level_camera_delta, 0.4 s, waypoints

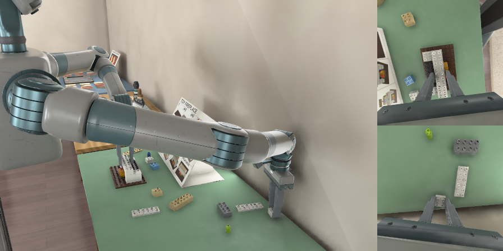R 296 653 945, 0 100 0, -17 0 99, 30. L -271 605 1237, 0 100 0, -93 0 -35, 37. Base. Camera 675, 0 34 94, 100 0 0

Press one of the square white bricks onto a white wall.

R484461507500498500490 L503472506500493500500
